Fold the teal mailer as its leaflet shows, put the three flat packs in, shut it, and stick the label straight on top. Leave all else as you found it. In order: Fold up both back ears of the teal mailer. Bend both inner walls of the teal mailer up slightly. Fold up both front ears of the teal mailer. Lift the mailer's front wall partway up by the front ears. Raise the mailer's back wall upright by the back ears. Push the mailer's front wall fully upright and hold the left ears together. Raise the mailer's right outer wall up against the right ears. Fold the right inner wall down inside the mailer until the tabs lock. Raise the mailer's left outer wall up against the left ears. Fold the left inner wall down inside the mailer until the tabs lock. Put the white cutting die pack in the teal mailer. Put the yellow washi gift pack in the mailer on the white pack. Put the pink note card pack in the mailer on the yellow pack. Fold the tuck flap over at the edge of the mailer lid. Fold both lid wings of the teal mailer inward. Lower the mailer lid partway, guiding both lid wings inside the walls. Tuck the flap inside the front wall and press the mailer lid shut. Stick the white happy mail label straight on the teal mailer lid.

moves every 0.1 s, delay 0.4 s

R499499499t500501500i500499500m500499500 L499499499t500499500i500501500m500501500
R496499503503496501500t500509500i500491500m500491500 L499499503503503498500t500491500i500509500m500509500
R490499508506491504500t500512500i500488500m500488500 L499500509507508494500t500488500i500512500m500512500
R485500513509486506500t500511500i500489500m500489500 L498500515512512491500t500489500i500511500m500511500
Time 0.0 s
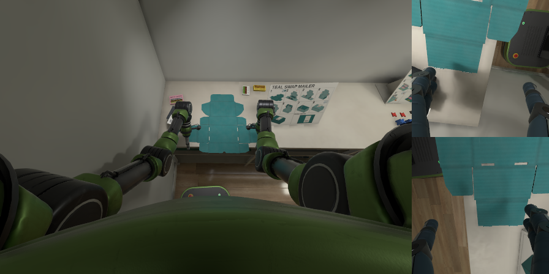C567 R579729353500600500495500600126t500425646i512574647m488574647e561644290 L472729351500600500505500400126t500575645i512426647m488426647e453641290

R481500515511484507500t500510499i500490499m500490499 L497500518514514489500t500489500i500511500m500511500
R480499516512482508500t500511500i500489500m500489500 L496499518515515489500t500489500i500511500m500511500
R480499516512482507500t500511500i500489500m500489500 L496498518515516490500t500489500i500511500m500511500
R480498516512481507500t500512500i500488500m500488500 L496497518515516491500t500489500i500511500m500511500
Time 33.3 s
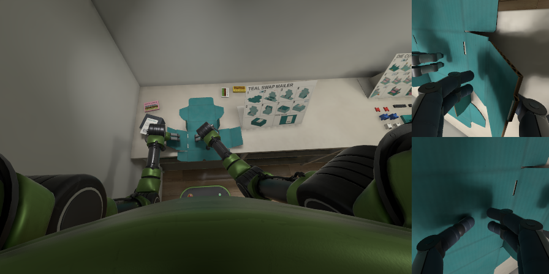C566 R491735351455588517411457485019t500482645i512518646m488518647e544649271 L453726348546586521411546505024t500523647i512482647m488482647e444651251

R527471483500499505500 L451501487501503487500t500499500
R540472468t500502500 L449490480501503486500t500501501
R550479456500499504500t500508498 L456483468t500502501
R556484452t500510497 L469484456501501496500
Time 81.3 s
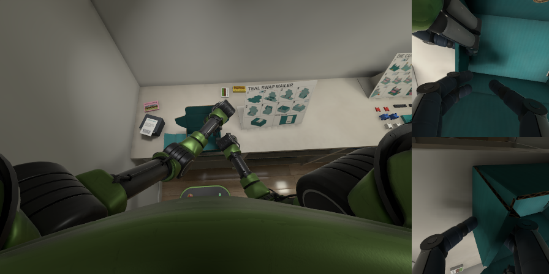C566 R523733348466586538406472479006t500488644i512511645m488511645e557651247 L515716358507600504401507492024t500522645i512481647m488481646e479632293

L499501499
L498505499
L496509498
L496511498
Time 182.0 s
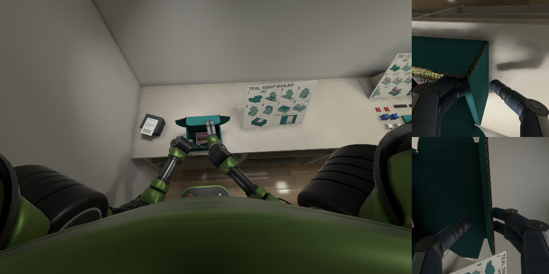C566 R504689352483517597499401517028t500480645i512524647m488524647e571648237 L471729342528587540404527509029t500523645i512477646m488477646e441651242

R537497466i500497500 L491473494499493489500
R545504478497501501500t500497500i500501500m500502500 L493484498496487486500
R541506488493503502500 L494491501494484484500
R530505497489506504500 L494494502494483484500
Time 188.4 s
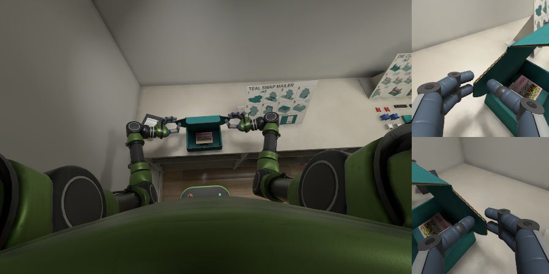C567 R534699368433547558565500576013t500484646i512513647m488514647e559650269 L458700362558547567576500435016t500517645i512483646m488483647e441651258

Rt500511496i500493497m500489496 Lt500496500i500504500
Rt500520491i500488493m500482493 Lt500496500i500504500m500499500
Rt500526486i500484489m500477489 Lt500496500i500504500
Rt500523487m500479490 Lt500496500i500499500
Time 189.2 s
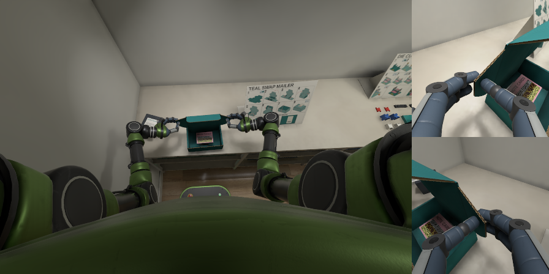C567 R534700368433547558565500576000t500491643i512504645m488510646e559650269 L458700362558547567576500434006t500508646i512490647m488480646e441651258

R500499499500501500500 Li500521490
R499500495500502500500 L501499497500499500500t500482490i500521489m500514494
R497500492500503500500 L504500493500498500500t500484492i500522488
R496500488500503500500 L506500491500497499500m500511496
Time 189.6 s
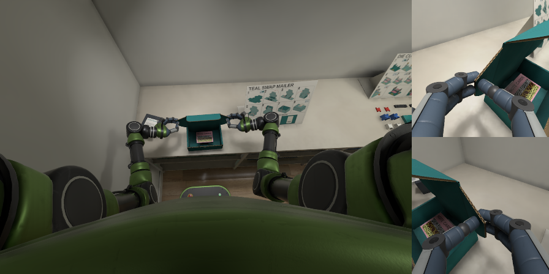C567 R534700368433547558565500576000t500491643i512504645m488509646e559650269 L458700362558547567575500434000t500504643i512491646m488486645e441651258

R494500487500503500500 L508500489501496499500
R493500486500504500500 L509501488501496499500t500486492i500523487
R491500486500504500500 L511501487501496499500
R489500484500506501500 L513501486500495499500t500485492i500524486m500513496
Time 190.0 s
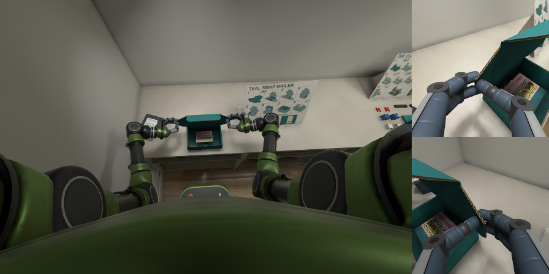C567 R534700367435547559567500574000t500492643i512504645m488509646e558650267 L458700360556548567577500436000t500501642i512491647m488489644e442651255

R486500483500508501500i500482491m500484493 L516500486500493500500
R483500483500512500500m500486494 L520500487500489500500
R479499484500515500500 L523499488501487500500
R476499486500517500500i500482492m500490495 L526499492501485499500t500486492i500525485m500513495
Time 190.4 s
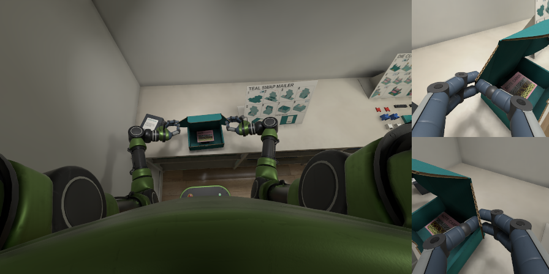C566 R532700363438547562571500571000t500492643i512505645m488506644e556651260 L461700357553547570580500440000t500501642i512491647m488489644e444651249

R473500489500517500500 L528499496501485499500
R474500494500515500500i500477489 L527499501501487499500i500529484m500510497
R476500498500511500500 L523500503501490499500
R483499499 L517500502501494499500t500481489i500531483m500507498
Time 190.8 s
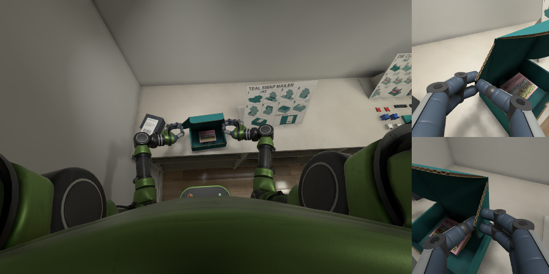C566 R527700359448547572581500558000t500491644i512508645m488504644e553651247 L466700354543548577587501451000t500502643i512489647m488490643e447651239

Lt500483490i500530484m500510495
R496499500501501500500 Li500512495m500507497
Lt500486492i500511495m500508497
R499499499i500481489m500487494 Lt500485491i500512494m500508496
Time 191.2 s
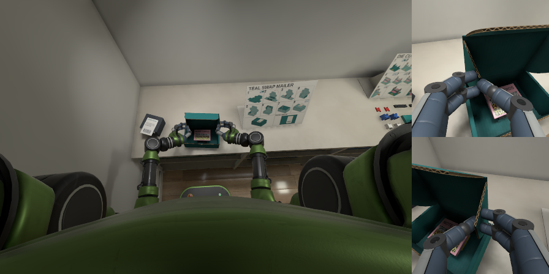C566 R520700358460547578589500546000t500491644i512506645m488505644e553650240 L474700355532547582593500463000t500500641i512497644m488494643e445650233

Lt500485491i500514493m500509496
Lt500484490i500515492m500510495
Li500516492
Lt500487492i500513493m500508496
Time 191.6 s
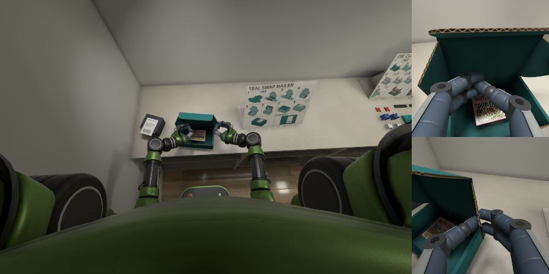C566 R519700358460547579589500545000t500492643i512505645m488507645e554650239 L475700355532547583593500464000t500499641i512497645m488494643e445650233

L497499490t500492494i500508495m500504498
L492498478t500507501i500495500m500495502
L481498471500502500500t500521503i500484502m500486503
L470498473500505500500t500522504i500481503m500485504
L460499486500509501500t500519503i500485502
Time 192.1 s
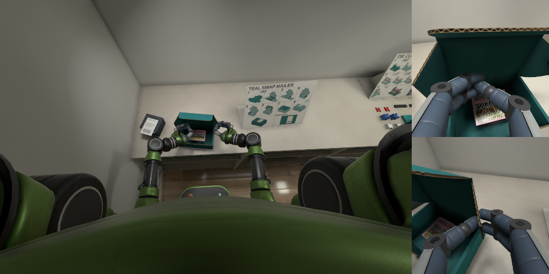C566 R519700358460547579589500545000t500492643i512505645m488507645e554650239 L475700355532546583593500464000t500498641i512497645m488494643e445650232

L454501500500512501500t500509502
R500500500 L453502512500514500500m500498500
L455502518499514500500
L469501523499511500500
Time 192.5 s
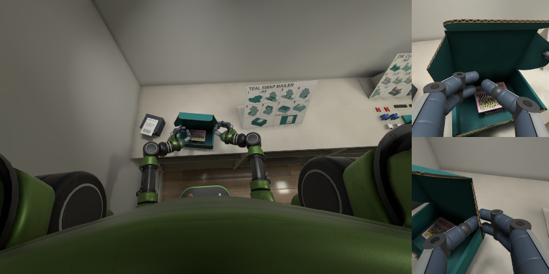C566 R519700358460547579589500545000t500492643i512505645m488507645e554650239 L468699347535546582592500461018t500517644i512483647m488482646e449649228

L488499527t500499500i500501500m500501500
L505499529
L515498529
L518498529
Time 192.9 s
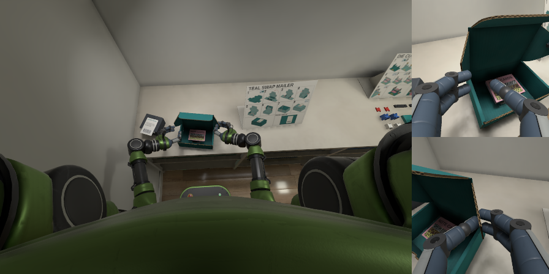C566 R519700358460547579589500545000t500492643i512505645m488507645e554650239 L456700350545546576586500449028t500523646i512478647m488478647e448651239

Rt500520488m500487495 L518498529
L514498522
L509499513
hold
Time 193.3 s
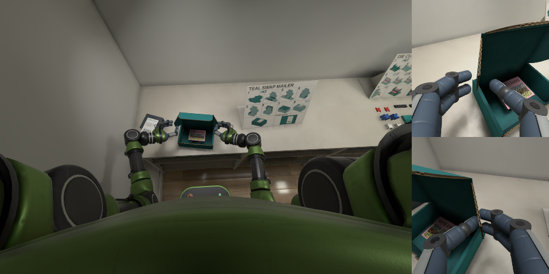C566 R519700358460547579589500545000t500492643i512505645m488507645e554650239 L455700360549547573583500445026t500522646i512479647m488479647e443651252

Lt500498500i500502500m500502500
Lt500495500i500505500m500505500
Lt500495500i500505500m500505500
L500499499t500495500i500505500m500505500
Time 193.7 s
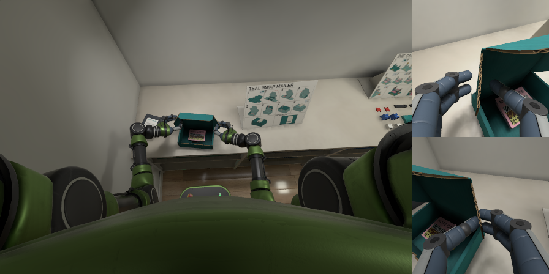C567 R519700358460547579589500545000t500492643i512505645m488507645e554650238 L459700367549547573583500445026t500522646i512479647m488479647e442651256

Lt500495500i500505500m500505500
Lt500495500i500505500m500505500
Lt500495500i500505500m500505500
Lt500495500i500505500m500505500
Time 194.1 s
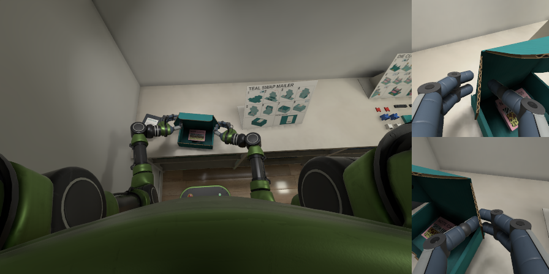C566 R519700358460547579589500545000t500492643i512505645m488507645e554650239 L460700367549547574583500445017t500518646i512483647m488483647e442651256

Lt500495500i500505500m500506500
Lt500495500i500506500m500501500
Rt500519489i500480488 Lt500499499i500502499m500502499
L504500497500498500500t500492495i500507496m500507496
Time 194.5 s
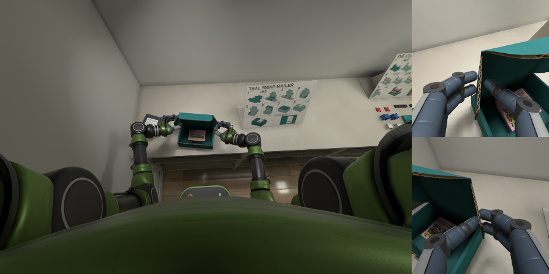C566 R519700358460547579589500545000t500492643i512505645m488507645e554650239 L460700367549547574583500445007t500512646i512488647m488488647e442651256

L508500495500495500500t500483490i500514493m500515493
L512499493501493500500t500476486i500520490m500520490
L515499492501492500500t500478487i500520490
L516499491500492500500t500479488
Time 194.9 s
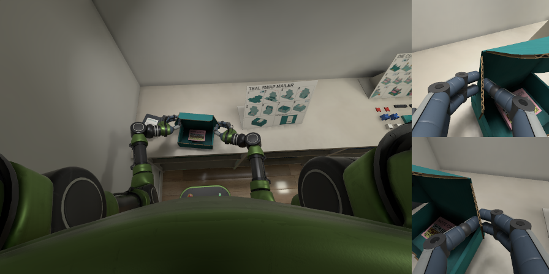C566 R519700358460547579589500545000t500492643i512505645m488507645e554650239 L460700367549547574583500445001t500509646i512491648m488491647e442651256

L516499492500491500500t500480488
Ri500478487m500489495 L516499492500491500500
L517499492500491500500
L517499492500492500500
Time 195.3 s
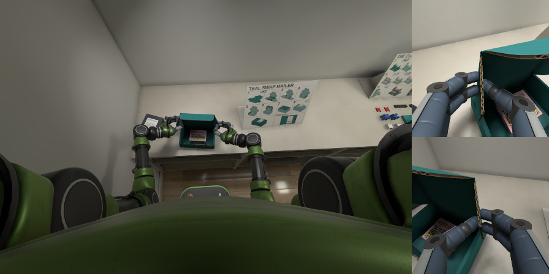C566 R519700358461547579589500545000t500492643i512506645m488506645e554650238 L463700365543547577587500451000t500506644i512491646m488492646e444651249

Rt500520489i500476487m500491497 L517499491501492500500
L514499493501494499500
Ri500477489m500492497 Li500522489
hold
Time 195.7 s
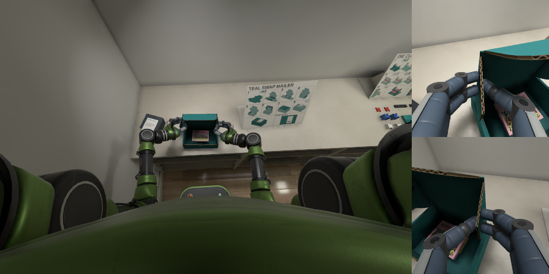C566 R519700358461547579590500544000t500492643i512508645m488505644e554650238 L467700363534547581592501461000t500506644i512491646m488492646e445651242

hold
hold
R493501498500503500500
R489501497500508500500
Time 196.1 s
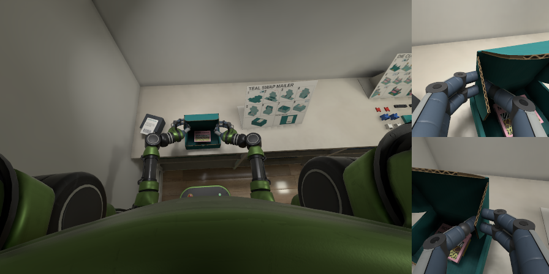C566 R520700358462546580590500543000t500491644i512509646m488505645e554650238 L470700362528547584595500468000t500506644i512490646m488493646e445651238

R487501496500511500500
R487500497500509500500
R495500498500500500500 L501499499500503500500
R504500498499490499500 L498499499500505500500
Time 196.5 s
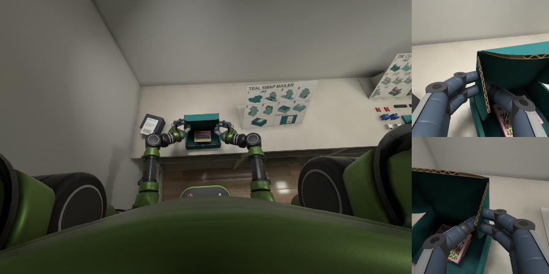C566 R519700358464546581591500541000t500491644i512509646m488505645e554649237 L470700362528547584595500468000t500506644i512490646m488493646e445651237

R511500499499483499500 L496499499500507500500t500480489i500524488m500518491
R516500501500480499500t500521488i500472485m500492497 L495499500500509500500
R519500503500480500500 L494499501500511500500
R520499504500482500500 L494498501500513500500t500485492i500517492m500514494
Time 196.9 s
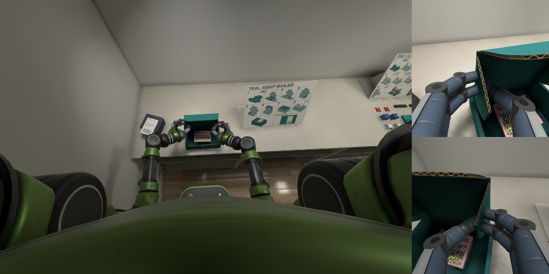C566 R518700358471546584595500532000t500491644i512510646m488505645e555649235 L470700362529547584595500468000t500506644i512490646m488493646e445651238

R515499503500487500500i500475486 L495498501500511500500t500495497i500505498m500505498
R509499501 Lt500501500i500498500m500499500
Ri500477487 Lt500502500i500497500m500498500
Lt500503500i500496500m500497500
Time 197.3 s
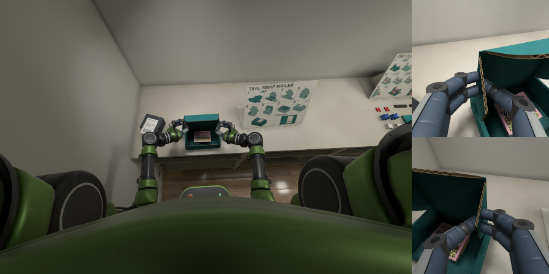C566 R522700358456546577587500550000t500492644i512507645m488505645e553650243 L468700361536547581591500459000t500507644i512491646m488493646e445651242

Lt500504500i500495500m500496500
R500499499t500520488m500490496 Lt500506501m500495500
Lt500505501m500495500
L500500498t500504501
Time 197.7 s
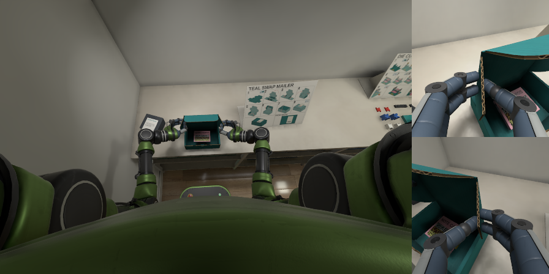C567 R525700359449547572582500557000t500492643i512506645m488507646e553651246 L467700361542547578588500452002t500509644i512489646m488490646e445651245

Ri500478488m500488495 L498500493
L496500487m500500501
L494500483
L494500482t500501500
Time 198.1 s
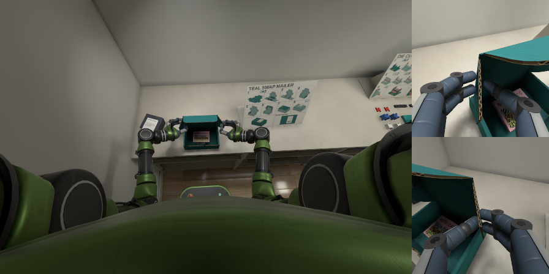C566 R525700359449547572582500558000t500492643i512505645m488508646e553651247 L467700362543547577588500452012t500514645i512485646m488485646e445651245

L495500486
L497500492
hold
Lt500496500i500503500m500506499
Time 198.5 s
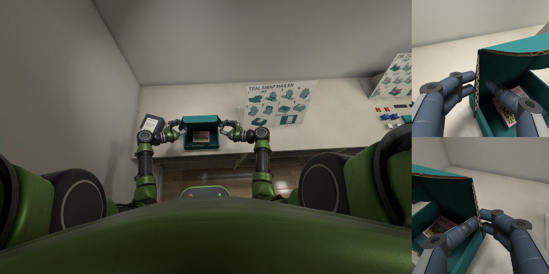C566 R525700359449547572582500558000t500492643i512505645m488508646e553651247 L466700358543547577588500452014t500516645i512484646m488484647e446651242

L500499499i500504500
Lt500496500m500506499
Lt500495500i500504500m500500499
Li500504500m500499500
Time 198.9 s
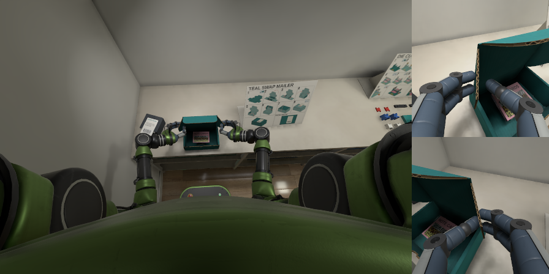C566 R525700359449547572582500558000t500493643i512505645m488508646e553651247 L465700356542547577588500452015t500517645i512484646m488484647e446651240

Lt500495500i500504500m500498500
Lt500495500i500499500
Lt500498499i500502499m500501500
Lt500490495i500510496m500509497
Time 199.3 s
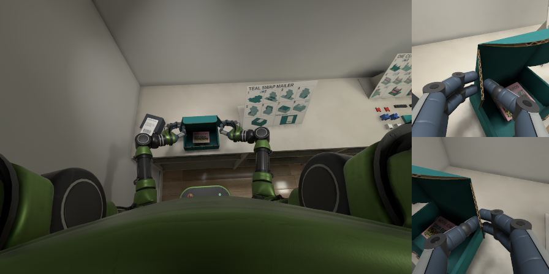C566 R525700359449547572582500558000t500493643i512505645m488508646e553651247 L465700356542547577588500452006t500512645i512488646m488489646e446651240

Lt500483489i500518492m500516493
R499499499 L501499499500499500500t500479486i500522489m500519491
R494499496500503500500 L506499497500496500500t500480488m500517492
R488499494500506500500 L513499495500493500500
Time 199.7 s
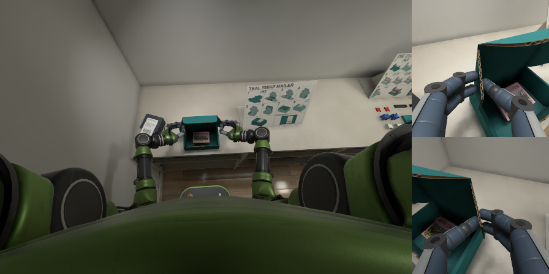C566 R525700359449547572582500558000t500493643i512505645m488508646e553651247 L465700356542547577588500452002t500507645i512488647m488488646e446651240

R484500492500508500500 L517499494500492500500m500517492
R482500493500508500500 L519500494500492500500i500521490
R481500494501507500500t500519490i500476486 L519500497501493500500
R482500496501506500500 L518501498501494500500
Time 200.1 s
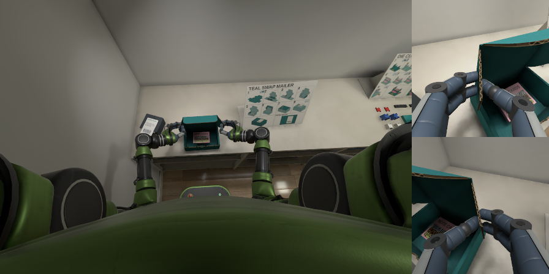C566 R525700359450547573582500557000t500493643i512505645m488508646e553651246 L465700356541547578588500453000t500505643i512490646m488491645e447651239

R486501497t500520489i500477488m500492497 L514500500
L510500499
hold
Rt500521487i500477490m500484491 Lt500479487i500524490
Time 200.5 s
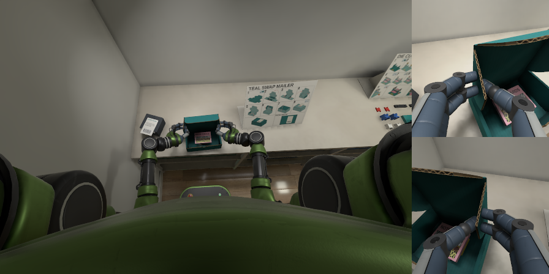C566 R520700358458547578588500548000t500491644i512510646m488505645e554650239 L470700355532547582593500463000t500506644i512488646m488492645e446650233

hold
hold
R495501497 L506500501500497500500
R496501495 L507500502500491500500
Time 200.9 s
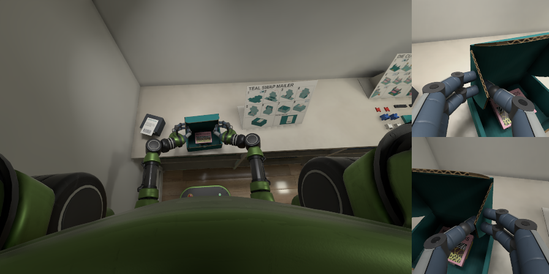C566 R519700357462546580590500544001t500491644i512512646m488506646e554650238 L472700355529546584594500467000t500506644i512486646m488491645e446650231

R496501494 L508500503500487500500
R497501493499497500500 L507500503500486500500
L506500502500490500500
L504499501
hold
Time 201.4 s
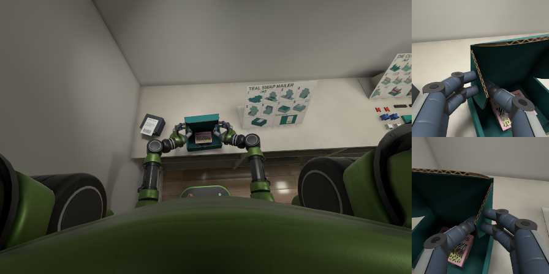C566 R518700357462546580590500543001t500491644i512512646m488506645e554650237 L472700355523546586597500474000t500506644i512487646m488491645e444649229

hold
hold
hold
R497504494 L503502494500503500500
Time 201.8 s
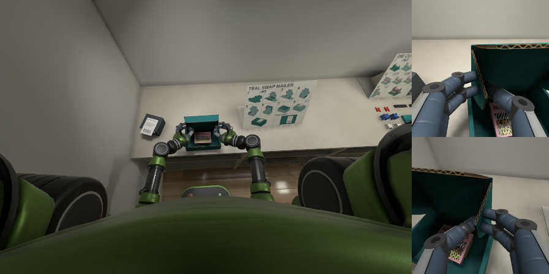C566 R518700356461546580590500544000t500492644i512511646m488506645e554649237 L473700356512546588599500486000t500505644i512487646m488491645e443649227

R497507489 L503505489
R497511485 L504508484500504500500
R497513483 L504510482499504500500
R497516483499497500500 L504512482
R497517483 L504514483
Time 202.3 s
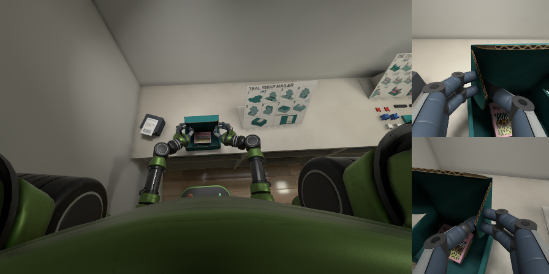C566 R519700355461546580590500544000t500492644i512511646m488506645e554649236 L472700355513546588599500486000t500505644i512487646m488492645e443648226

R497520483 L505516484
R497521484 L505518484
R498523486 L504520485499503500500
R498523487 L503521487499504500500
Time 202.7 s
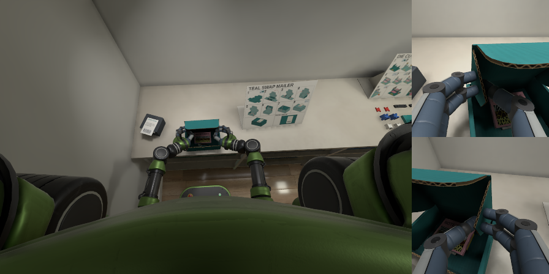C566 R519704351461545580590500544000t500492644i512512646m488506645e554649233 L473703350514546588599500484000t500505644i512487646m488492645e443648224

R499522490498499499500 L501520489499506500500
R501520492498500499500 L498518491498508500500
R503517494499502500500 L494515493498509500500
R505514495499504500500 L492513495498509500500
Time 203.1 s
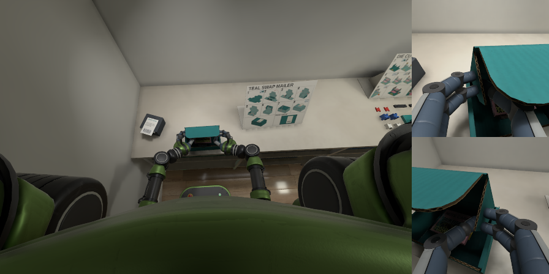C566 R519709347461545580590500544000t500492644i512512646m488506645e553648232 L473708346515546588599501483000t500505644i512486646m488492645e442647222

L493509497499507500500i500521492m500517492
hold
Ri500482492 Li500518493m500516492
hold
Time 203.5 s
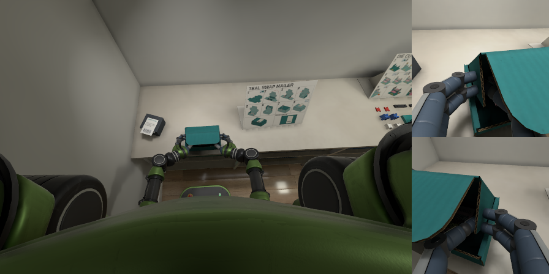C566 R520715344463545581591500541000t500492643i512510646m488506645e553648231 L471713343522546586597500476000t500505644i512489645m488492645e445647223

hold
Rt500519490i500484494m500487494 Lt500479488i500515494m500513493
Rt500514493i500488496m500491496 Lt500486493i500510497m500508496
Rt500511495i500490497m500493497 Lt500495498i500503499m500503499
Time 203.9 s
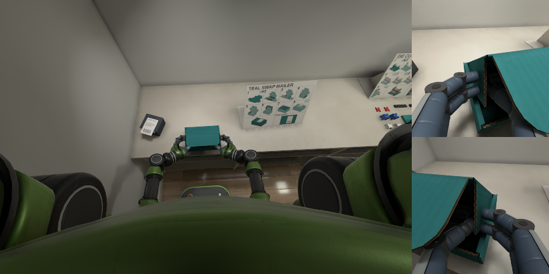C566 R521716344465546582592500540000t500491644i512508645m488505645e553648230 L471714343525545586596500472000t500507644i512490645m488493645e446648224

Rt500509496i500492498m500495497 Lt500501500i500499500m500499500
Rt500507497i500493498m500496498 Lt500502500i500498500m500498500
R500502499t500506497i500494498m500497498 Lt500502499i500497500m500497500
R500502499499500500500t500506498i500495499m500497499 Lt500503499i500496500m500495500
Rt500505498i500496499m500498499 Lt500510500i500491501m500491501
Lt500512501i500493501m500491501
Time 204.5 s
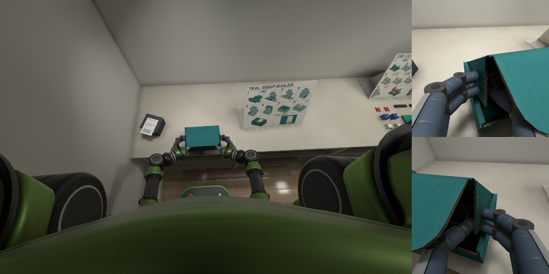C566 R521716343465546581592500540000t500491644i512509646m488506645e553648230 L471714342525546585596500472002t500510645i512489646m488492645e446648224

Lt500508501m500493501
Ri500496499m500499500
L500500498499501500500
Rt500505498 L499500488498502501500m500499500
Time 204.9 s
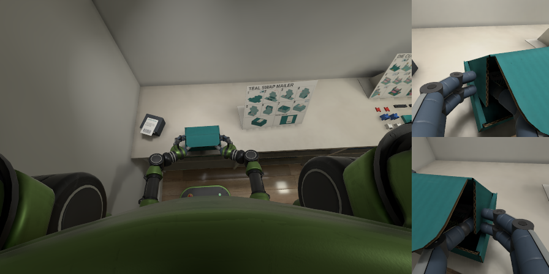C566 R521716343465546581592500540000t500490644i512509646m488506645e553648230 L470714342525546585596500472017t500518645i512482646m488484646e446648224

Rm500498499 L498501478495504501500
L495499471493506502500
L490496472490506503500
Rm500499499 L481490478485506505500
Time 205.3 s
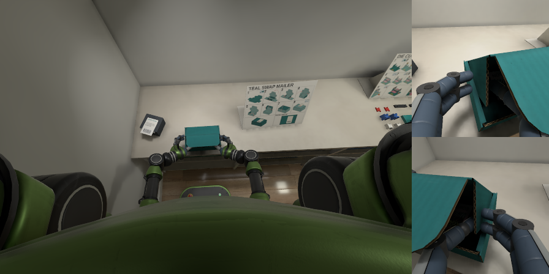C566 R521716343465546581592500540001t500490644i512509646m488507645e553648230 L470714341525547584596500471023t500521645i512481646m488481646e447648224

L473484487482505508500t500505500i500495500m500495500
L474478494484506512500t500510500i500489500m500489500
L481473499489508516500i500490500
L490469503494511518500
